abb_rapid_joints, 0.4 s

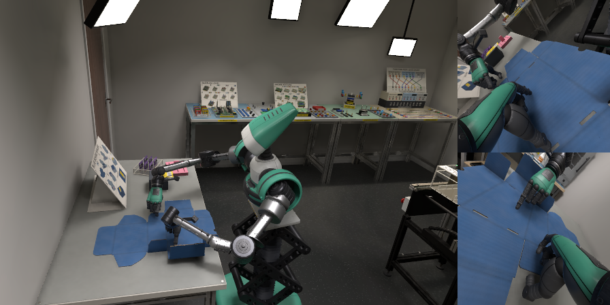R joints 68 42 -61 80 99 -66 -54, 561 -126 856, 2 8 -100, 19 98 8, 30, tips 16 16 107, 16 78 107, 6 44 74, -10 40 66, -21 39 59. L joints 58 36 -49 91 91 -84 -60, 486 93 863, 0 0 -100, 19 98 0, 73, tips 15 13 123, 16 -105 124, 7 -44 74, -9 -41 66, -21 -39 60. Torso joints 228. Base. Camera 599 1335 1845, -24 -89 -40, -97 23 7
T_ROB_R: MoveAbsJ [67.6,41.9,-61.2,80.1,99.2,-65.6,-53.8], vmax, fine, tool0;
T_ROB_R: g_MoveTo 30.2;
T_ROB_R: Set_thumb [16.2,15.7,106.9];
T_ROB_R: Set_index [16.1,78.1,107.4];
T_ROB_R: Set_middle [6.0,43.7,74.0];
T_ROB_R: Set_ring [-9.8,40.0,65.9];
T_ROB_R: Set_little [-21.3,39.1,59.3];
T_ROB_L: MoveAbsJ [58.5,36.5,-49.2,90.5,90.8,-84.4,-59.9], vmax, fine, tool0;
T_ROB_L: g_MoveTo 72.6;
T_ROB_L: Set_thumb [15.5,13.0,122.8];
T_ROB_L: Set_index [15.6,-105.4,123.8];
T_ROB_L: Set_middle [6.6,-43.7,73.7];
T_ROB_L: Set_ring [-9.5,-40.5,66.3];
T_ROB_L: Set_little [-21.3,-39.1,59.6];
Set_torso [227.6];
Set_base [0.0,0.0,0.0];

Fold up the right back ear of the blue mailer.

T_ROB_R: MoveAbsJ [66.3,40.9,-61.4,78.1,98.6,-64.5,-55.7], vmax, fine, tool0;
T_ROB_R: g_MoveTo 30.4;
T_ROB_R: Set_thumb [16.3,15.3,106.7];
T_ROB_R: Set_index [16.1,78.4,107.5];
T_ROB_R: Set_middle [6.0,43.8,74.3];
T_ROB_R: Set_ring [-9.9,40.2,66.1];
T_ROB_R: Set_little [-20.7,38.9,59.7];
T_ROB_L: MoveAbsJ [58.4,36.2,-49.4,89.6,90.8,-84.3,-60.4], vmax, fine, tool0;
T_ROB_L: g_MoveTo 71.5;
T_ROB_L: Set_thumb [15.0,11.5,123.5];
T_ROB_L: Set_index [14.6,-105.4,123.8];
T_ROB_L: Set_middle [6.6,-43.8,73.5];
T_ROB_L: Set_ring [-9.5,-40.5,66.4];
T_ROB_L: Set_little [-20.8,-39.1,59.0];
